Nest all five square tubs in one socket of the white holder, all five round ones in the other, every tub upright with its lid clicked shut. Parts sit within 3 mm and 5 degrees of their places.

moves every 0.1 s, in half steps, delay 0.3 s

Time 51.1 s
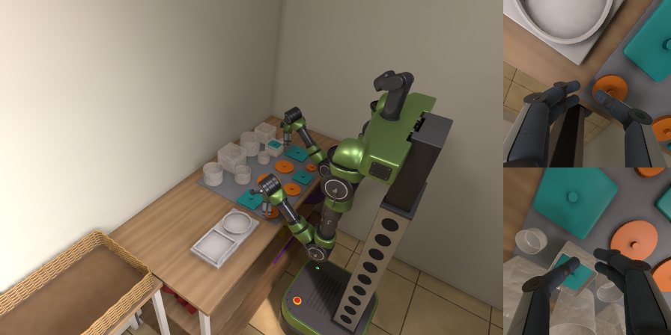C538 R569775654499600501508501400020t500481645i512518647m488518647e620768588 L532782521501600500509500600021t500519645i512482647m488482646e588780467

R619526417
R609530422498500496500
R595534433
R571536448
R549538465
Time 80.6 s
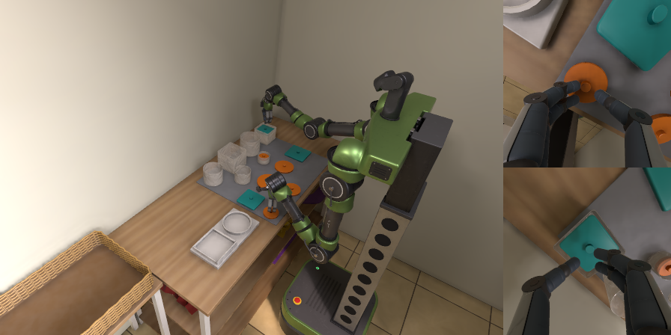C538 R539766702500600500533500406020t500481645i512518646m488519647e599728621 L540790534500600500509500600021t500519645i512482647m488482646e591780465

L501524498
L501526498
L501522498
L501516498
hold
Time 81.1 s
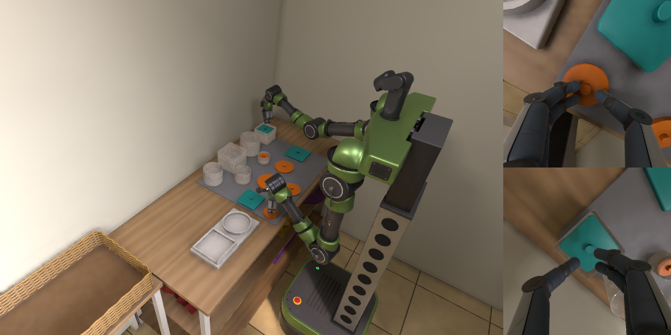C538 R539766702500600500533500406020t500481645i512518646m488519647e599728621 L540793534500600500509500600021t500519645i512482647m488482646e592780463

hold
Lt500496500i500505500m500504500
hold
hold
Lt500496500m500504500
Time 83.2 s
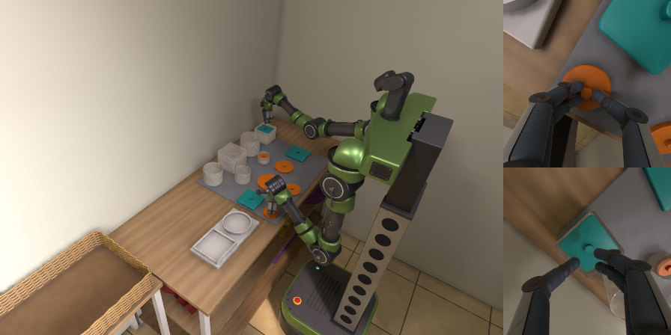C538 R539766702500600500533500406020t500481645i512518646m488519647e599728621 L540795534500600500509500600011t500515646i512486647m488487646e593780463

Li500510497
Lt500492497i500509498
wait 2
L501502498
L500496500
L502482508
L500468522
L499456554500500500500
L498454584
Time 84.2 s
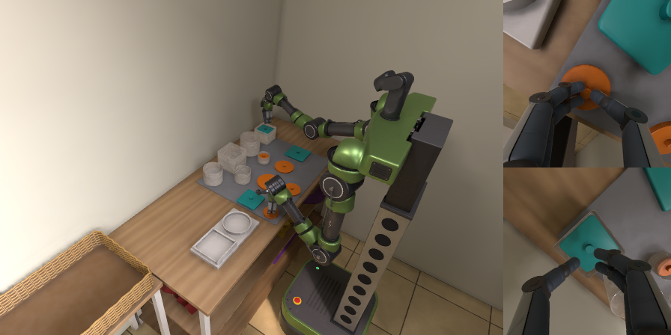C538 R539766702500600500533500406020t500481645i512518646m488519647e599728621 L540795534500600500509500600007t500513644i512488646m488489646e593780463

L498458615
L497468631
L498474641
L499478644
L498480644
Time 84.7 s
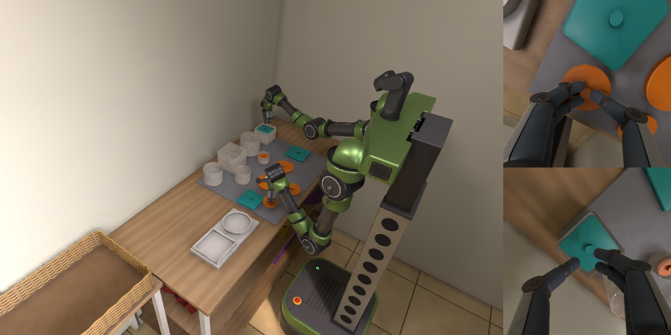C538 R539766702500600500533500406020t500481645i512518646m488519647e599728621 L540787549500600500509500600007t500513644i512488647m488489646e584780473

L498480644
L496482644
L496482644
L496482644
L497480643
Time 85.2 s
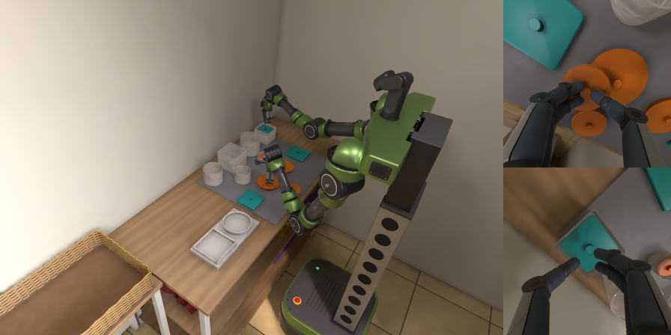C538 R539766702500600500533500406020t500481645i512518646m488519647e599728621 L539783580500600499509501600007t500513644i512488647m488489646e573774496

L497480643
L497480643
L496482640
L496482633
L495486608
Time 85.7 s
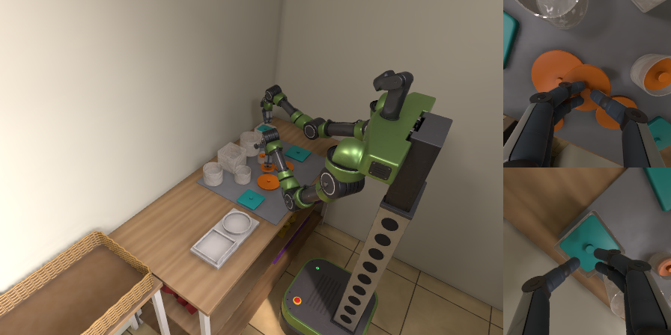C538 R539766702500600500533500406020t500481645i512518646m488519647e599728621 L538779610500600499509501600007t500513644i512488647m488489646e567761518

L497488579
L496494543i500509496
hold
L499498502
hold
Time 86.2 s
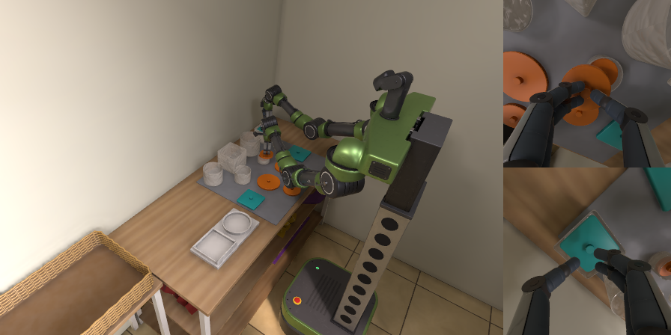C538 R539767702500600500533500406020t500481645i512518646m488519647e599728620 L538776634500600499509501600007t500513644i512488647m488489646e564743537

hold
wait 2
L497498505
L494500513
L489504524501500503500
L487510527
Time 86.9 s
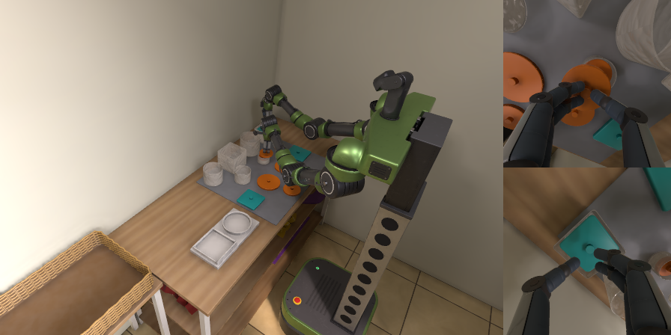C538 R539766702500600500533500406020t500481645i512518646m488519647e599728620 L537776636500600500509500600007t500513644i512488646m488489646e564740538

L490520522
L494526513
L498530503499500502500
L498528499
L499528497
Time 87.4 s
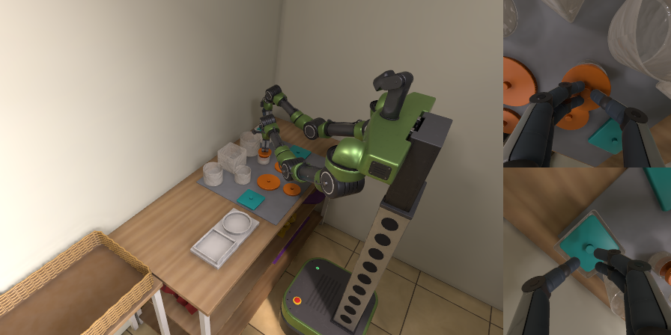C538 R539767702500600500533500406020t500481645i512518646m488519647e599728620 L535779641499600500509500600007t500513644i512488646m488489646e563735542

L500528496
L502526497
L500524496
R498500499 L500524496
hold
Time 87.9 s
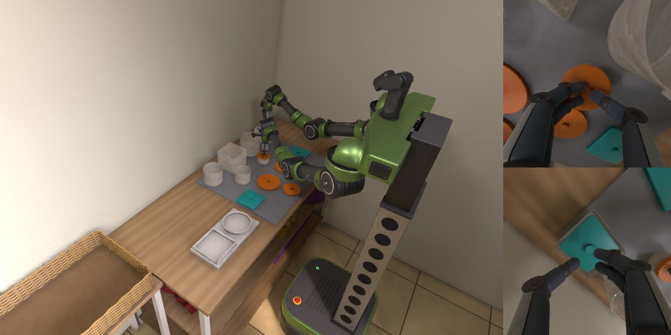C538 R539766702500600500533500406020t500481645i512518646m488519647e599728620 L535784641498600499509501600007t500513644i512488646m488489646e563734542

hold
hold
hold
L500518496
L500512496
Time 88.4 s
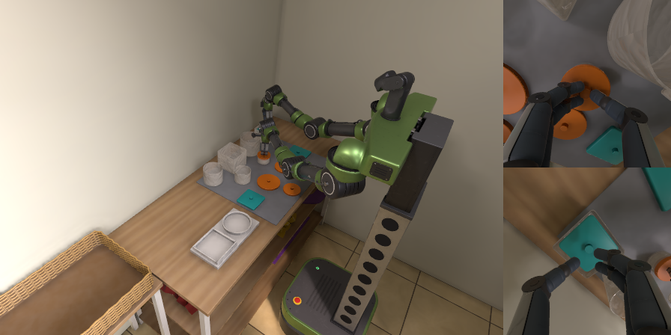C538 R539766702500600500533500406020t500481645i512518646m488519647e599728621 L535784641498600500509500600007t500513644i512488646m488488645e563734542

L500500496
L498486492
L493468481
L481448467
L466434442503502499500
L451430421501504498500
L440428405501506498500
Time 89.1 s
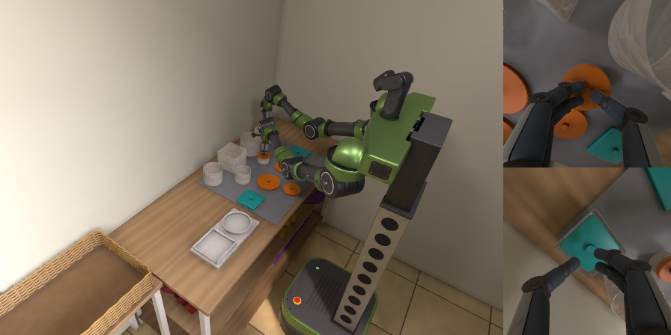C538 R539767703500600500533500406020t500481645i512518646m488519647e599728621 L534783641498600499509501600007t500513644i512488646m488489645e563735542

L432430395498508499500
L428440390498508499500
L426448386498508499500
L427464387498508499500
L432478395499506497500
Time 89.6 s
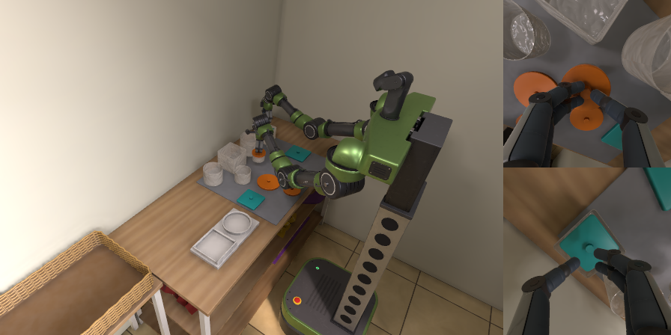C538 R539766702500600500533500406020t500481645i512518646m488519647e599728620 L523768624499600501513500599007t500513644i512488646m488489645e556744532

L445490415
L460496439
L479496465498502499500
hold
hold
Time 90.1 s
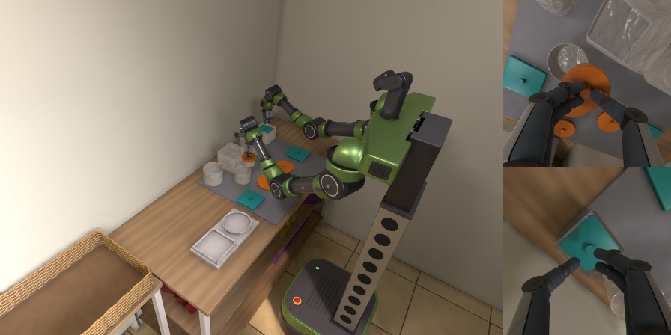C538 R539766702500600500533500406020t500481645i512518646m488519647e599728621 L509762603500600501517499599007t500513644i512488646m488489645e549749523

hold
hold
hold
hold
L495498492499500502500
L490498486
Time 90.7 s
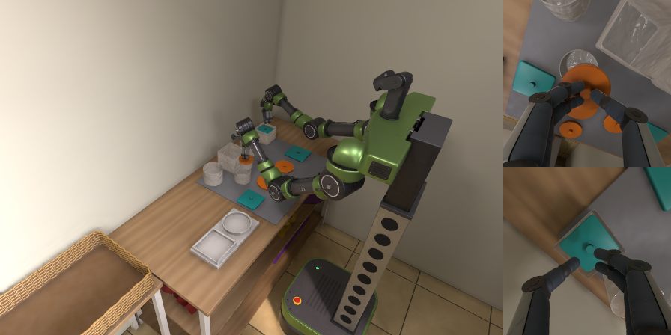C538 R539766702500600500533500406020t500481645i512518646m488519647e599728621 L507762601500600500518500598007t500513644i512488646m488489645e549749522

L482504479500500504500
L480512475
L485530479
L492548486499500502500
L498562492
L500570496
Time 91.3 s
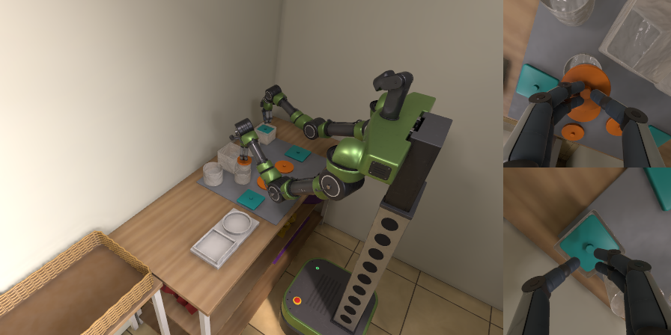C538 R539767702500600500533500406020t500481645i512518646m488519647e599728621 L505763598498600499518501598007t500513644i512488646m488489645e548750521

L500568496
L499562497
L499550497
L501536498
L502524497
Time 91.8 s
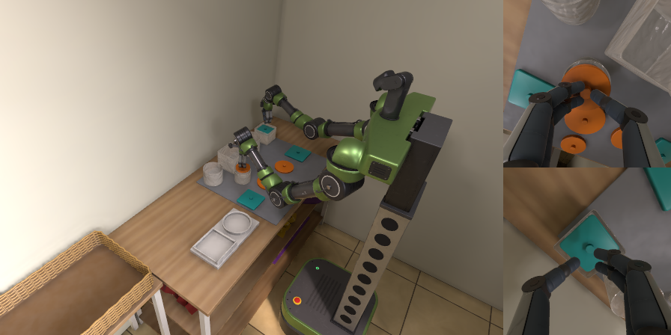C538 R539767702500600500533500406020t500481645i512518646m488519647e599728621 L504775597498600499518502598007t500513644i512488646m488489645e550754517

L502514497
hold
hold
hold
R505500484 Lt500493498i500507498m500504499
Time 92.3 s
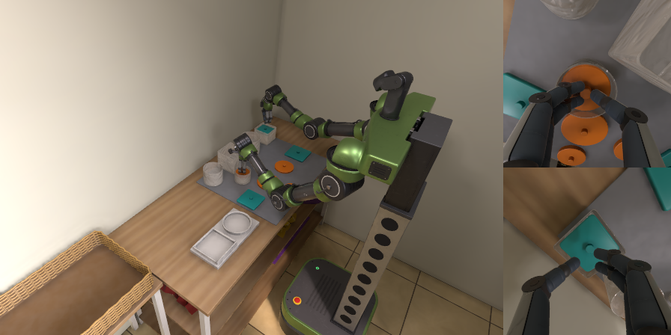C538 R539766702500600500533500406020t500481645i512518646m488519647e599728621 L504783597498600499518501598007t500513644i512488646m488489646e552757515

R510502469 Lt500498499i500502499m500501499
R518506442 L501500498t500501500i500499500m500499500
R521508426500498500500 Lt500503500i500498500m500498500
R520510427 L501498498t500504500i500497500m500497500
R518508442 L502494497t500504500i500497500m500497500
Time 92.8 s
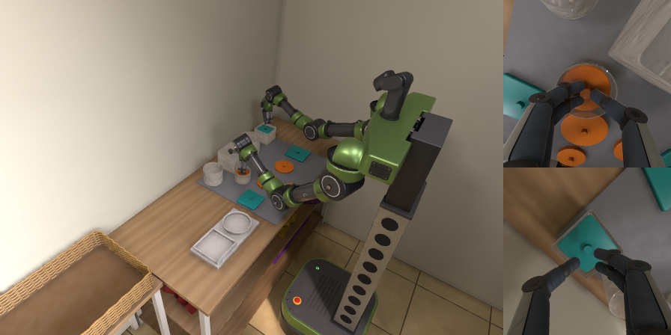C538 R540767700500600500533500406020t500481645i512518646m488519647e601733618 L504783597498600499518501598008t500513644i512487646m488488646e552757515

R511504464 L502484497i500497500m500497500
L502474497i500497500m500497500
L508460495t500502500
L521454492t500502501i500498500m500498501
L548460483m500498501
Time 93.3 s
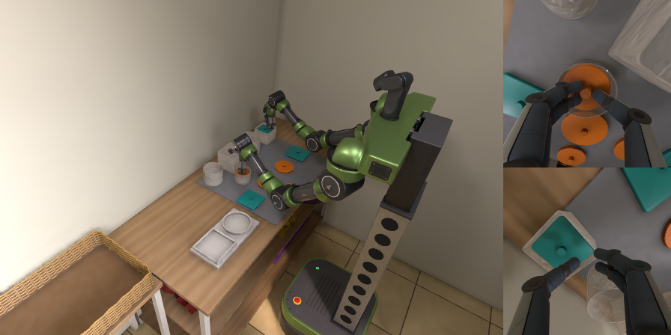C538 R543769688500600500534500406020t500481645i512518646m488519647e603743612 L504783597498600499518502598016t500517644i512484646m488485646e552757515

L576472477
R502496497 L606490468
L625502464501500498500
L636514461
L640518459
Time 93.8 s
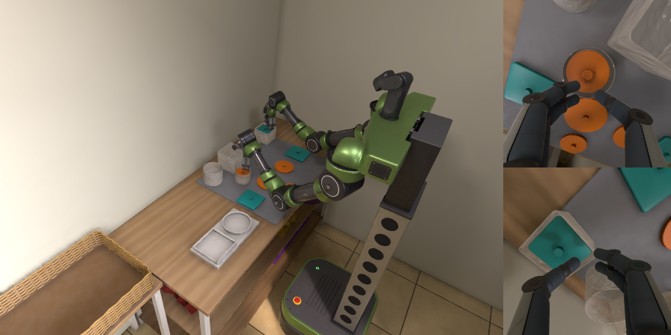C538 R543769688500600500534500406020t500481645i512518646m488519647e604744611 L512775594498600499518501598021t500520645i512481646m488482647e557760514

L640522459499500497500
L640522459
L640522459
L637522459
L626526462
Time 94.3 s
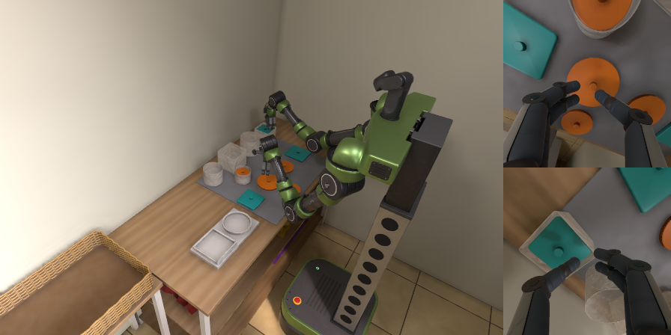C538 R543769688500600500534500406020t500481645i512518646m488519647e603744611 L540778587498600500518500598021t500520645i512481646m488482647e572770503

L610532466499500497500
L578538474
L551540483
L527534491501500498500
L512524496
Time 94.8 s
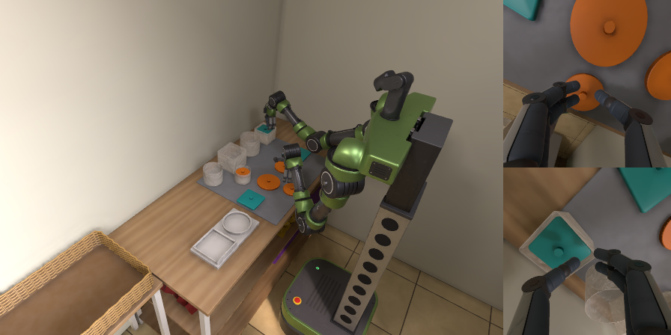C538 R543769688500600500534500406020t500481645i512518646m488519647e603744611 L567784580499600500518501598021t500520645i512481646m488482647e583776492

L505514496
hold
hold
hold
hold
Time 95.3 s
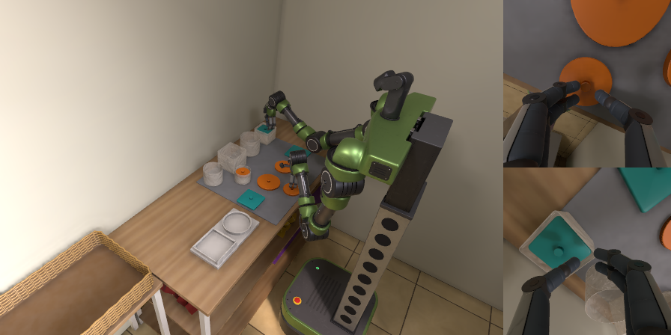C538 R543769688500600500534500406020t500481645i512518646m488519647e603743611 L571789578500600500518500598021t500520645i512481646m488482647e585777488

L499498497
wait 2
L499502497
L498504499
L498512499
L499520497
L499526497
L501526498
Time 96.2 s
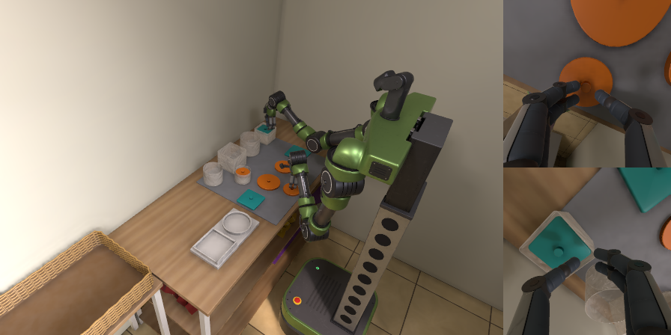C538 R543769688500600500534500406020t500481645i512518646m488519647e603744611 L571790578500600500518500598021t500520645i512481646m488482647e585777488

L501520498
L501514498
hold
hold
hold
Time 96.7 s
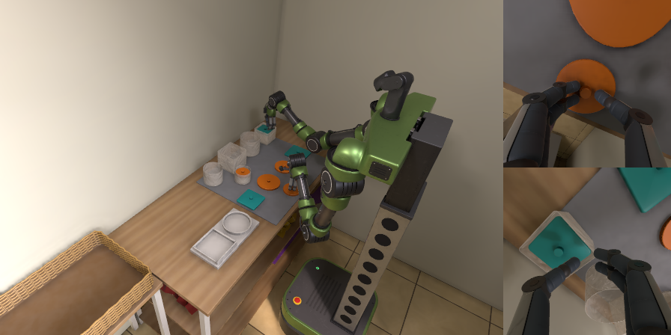C538 R543769688500600500534500406020t500481645i512518646m488519647e603744611 L571795578500600500518500598021t500520645i512481646m488482647e585778486

Lt500496500i500504500m500504500
hold
hold
Lt500495500i500504500m500505500
Li500504500m500505500
Lt500495500i500504500m500501500
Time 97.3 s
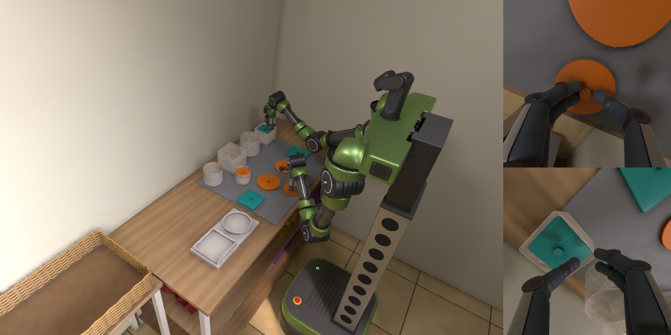C538 R543769688500600500534500406020t500481645i512518646m488519647e603743611 L571795578500600500518500598017t500517645i512484646m488482647e585778486

Lt500495500i500505500
Lt500498499i500501499m500503499
L500508496t500495497i500505498m500506498
L500508496t500491495i500509496m500508497
Lt500491496m500507498
hold
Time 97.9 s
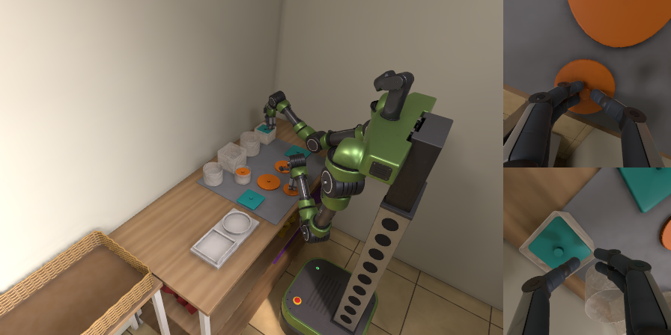C538 R543769688500600500534500406020t500481645i512518646m488519647e603743611 L571795579500600500518500598011t500513645i512486647m488484646e585778486

hold
R502502485 L500502496
R504508467 L499496497
R508520436 L498486496
R510528409503500499500 L491470499
R514538385 L475454503
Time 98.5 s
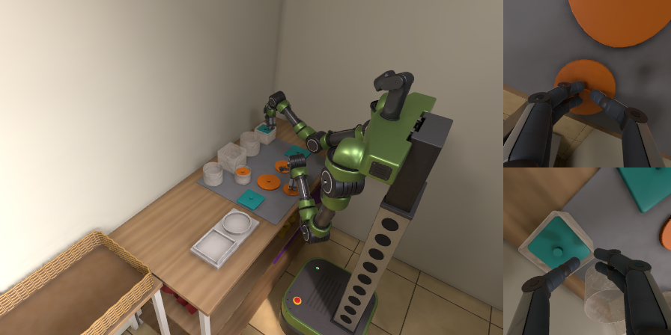C538 R543769687500600500534500406020t500481645i512518646m488519647e604744611 L571795578500600500518500598008t500512644i512488646m488487645e585778485

R516544370 L454442509
R518546371 L424440515500498500500
R517544380 L396442522500496500500
R513536406 L377448526500494500500
R508526432 L369452528500494500500
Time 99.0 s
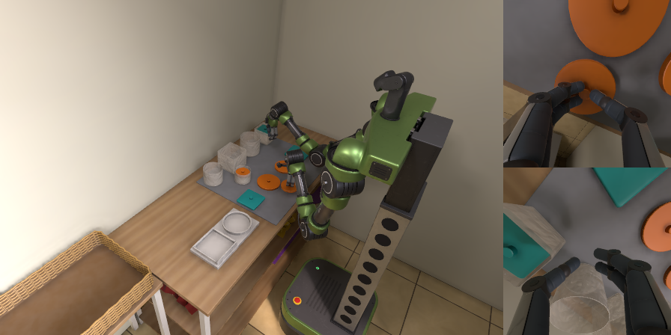C538 R546777664500600501534501406020t500481645i512518646m488519647e610760595 L564786580500600500517500598008t500512644i512488646m488487646e582776492

R506514461 L364456527500494500500
R503506481 L363458529500494500500
L361462528
L363468529502494501500
L370474526
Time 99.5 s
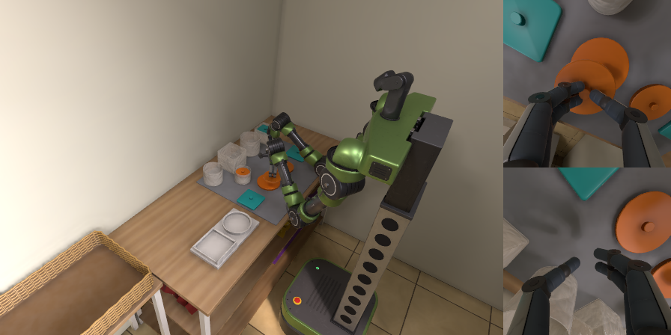C538 R548782651500600501534501406020t500481645i512518646m488519647e614766587 L541778585500600500514500599008t500512644i512488646m488487646e572771503

L383480523502496501500
L411486517
L439490511
L468494506501498503500
hold
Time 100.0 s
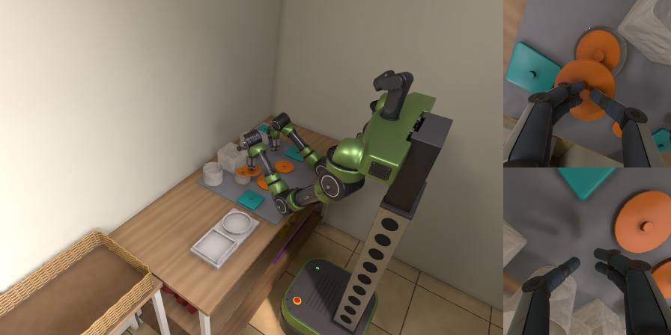C538 R548783651500600501534501406020t500481645i512518646m488519647e614766586 L512772592501600500510500599008t500512644i512488646m488487646e554759514

hold
hold
hold
hold
hold
L495498504
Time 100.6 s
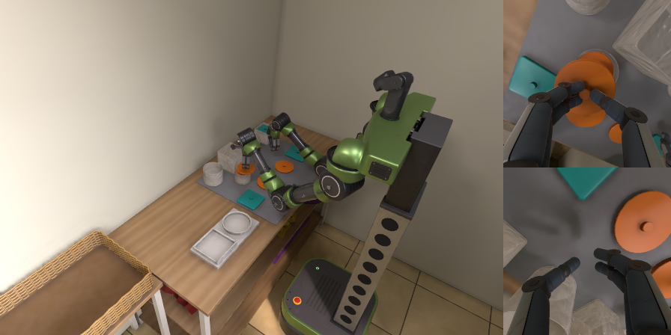C538 R548783651500600501534501406020t500481645i512518646m488519647e614766586 L508771593500600500510500600008t500512644i512488646m488487646e552757515

L489500510
L481506519498500499500
L479512522t500493498m500506498
L481522519
L488528511
L496530502
L500530500
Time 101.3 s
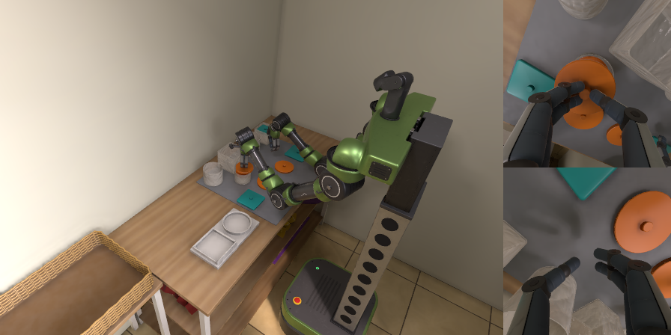C538 R548783651500600501534501406020t500481645i512518646m488519647e614766586 L505773596500600499510501600008t500512644i512488646m488487646e550754517

L501530498
L501530498
L501524498
L500524496
L500524496
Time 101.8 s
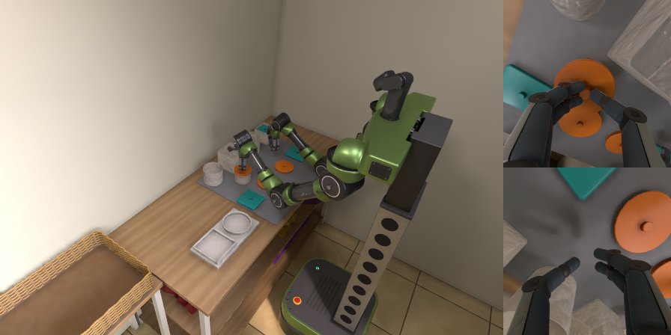C538 R548783651500600501534501406020t500481645i512518646m488519647e614766586 L504779597500600499510501600008t500513645i512488646m488487646e551755516

Lt500491497
hold
hold
R499498487 L500520496t500490496i500509497m500507498
R498498473 L500514496
R495500445500498500500 L500496496
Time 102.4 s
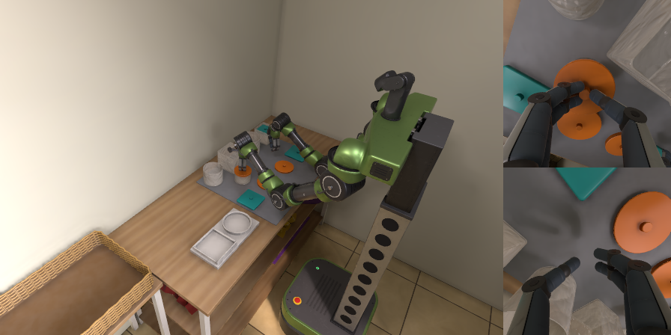C538 R548782650500600501534501406020t500481645i512518646m488519647e614766586 L503780597500600500510500600008t500512644i512487646m488486645e551756516

R493500417500496500500 L502474497
R494500387500494500500 L502438497
R493496365499492502500 L502400497
R494496354497492501500 L502374497
R494498354498492499500 L498364496
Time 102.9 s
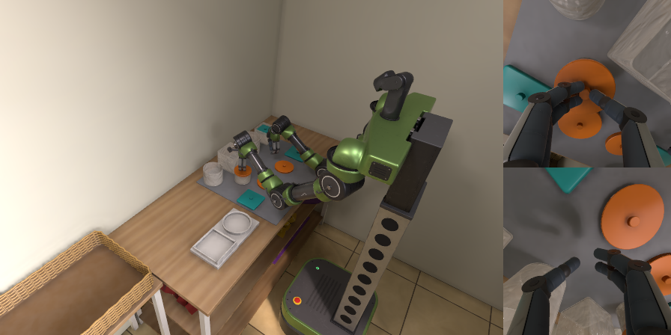C538 R547783641500600501535501406020t500481645i512518646m488519647e615768583 L503778597500600499510501600007t500512644i512487646m488486646e551755516

R493500365498494499500 L483370496500498500500
R493500381498494499500 L461388494
R494500409 L432420492500494500500
R498500437 L406448488500492500500
R499500464 L385482486501492498500
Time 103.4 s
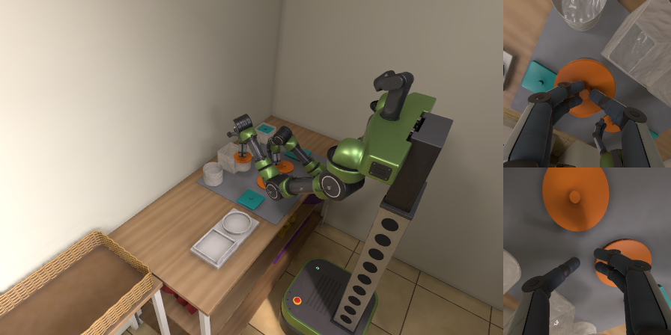C538 R545782610500600501540501409020t500481645i512518646m488519647e620773568 L501751597500600500509500600007t500511644i512487646m488486646e544744524

L375506484501490498500
L384526485500490500500
L402534487502492501500
L431532489
L457526494
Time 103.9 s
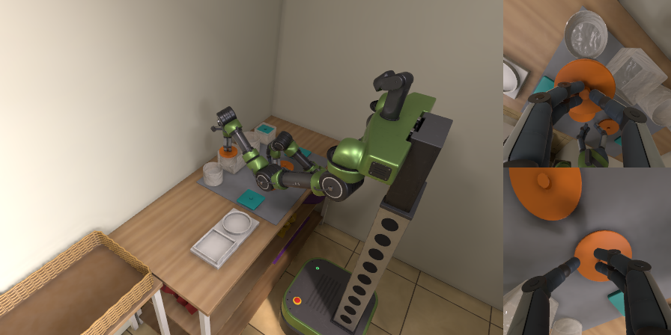C538 R545783602500600500541500409020t500481645i512518646m488519647e621774566 L481747595501600500504500600007t500511644i512487646m488486646e534734524

L479516496501498503500
hold
hold
hold
hold
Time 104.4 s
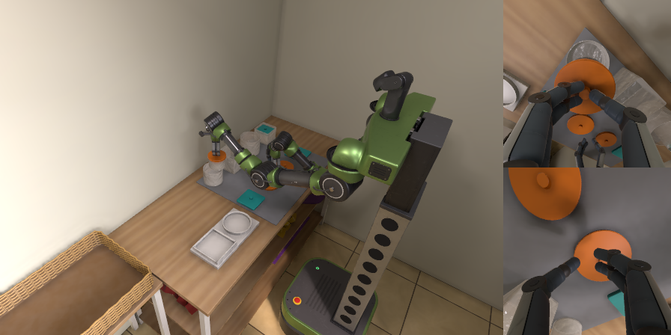C538 R545783602500600500541500409020t500481645i512518646m488519647e621774566 L469753593501600500501500600007t500511644i512487646m488486646e528729522

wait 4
L503496499
hold
hold
L497494501
L490490501
L480490502498500499500
L475496503
L477516502497500501500i500510497m500508497
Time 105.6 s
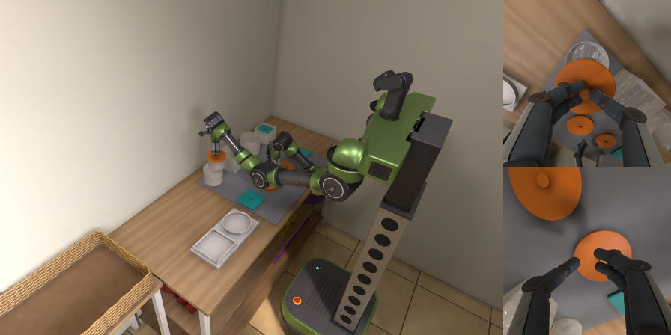C538 R545783602500600500541500409020t500481645i512518646m488519647e621774566 L468753594500600500500500600007t500511644i512487646m488486646e528729522

L483536501
L491558499
L498572499
L501580498
L503582499
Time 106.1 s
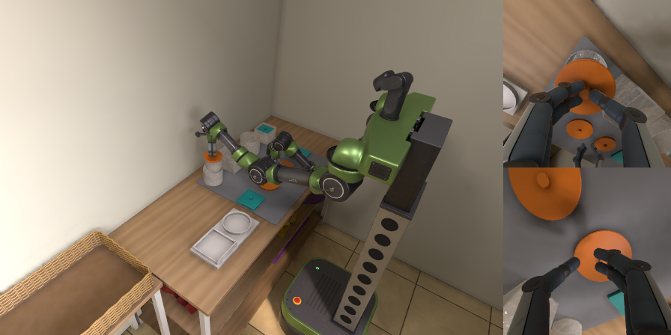C538 R545783602500600500541500409020t500481645i512518646m488519647e621774566 L463756595501600498500502600007t500512644i512488646m488487646e525724523

L503574499
L504566498
L504550498
L502536497
L503524499
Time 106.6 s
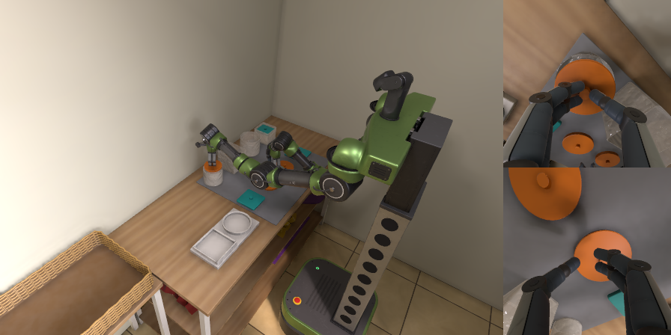C538 R545783602500600500541500409020t500481645i512518646m488519647e621774566 L463772595501600498500502600007t500512644i512488646m488487646e527729521

L501510498
L503502499
hold
hold
hold
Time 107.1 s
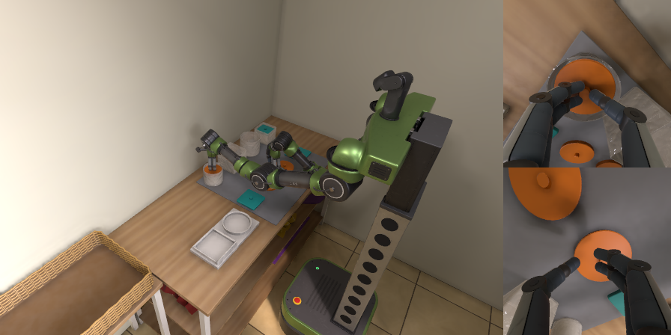C538 R545783602500600500541500409020t500481645i512518646m488519647e621774566 L463778595500600498500502600007t500511644i512488646m488487646e528731521

Rt500497502i500503502m500502501
Rt500484505i500516504m500516504
Rt500466505i500534504m500531504
Rt500454500i500548499m500547500
Rt500458496m500538497
Ri500527495m500528495
hold
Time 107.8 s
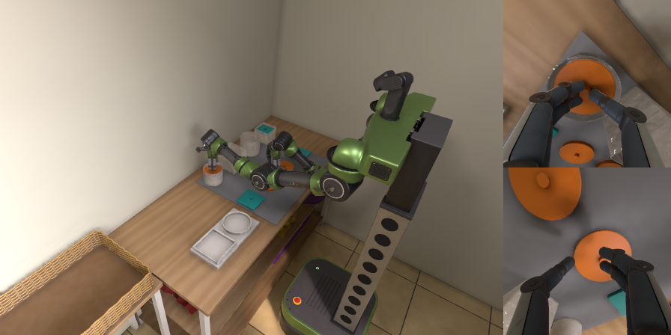C538 R545783602500600500541500409047t500467650i512532650m488532651e621774566 L463778595500600498500502600007t500512644i512488646m488487646e528731521

Rm500507498 Li500510495
hold
R500498496t500508500i500491500m500492500 Lt500495498i500505498m500504498
R496498491t500512500i500488500m500488500 Lt500501500i500500501m500500501
R492498486i500488500m500489500 Lt500502500i500498500m500498500
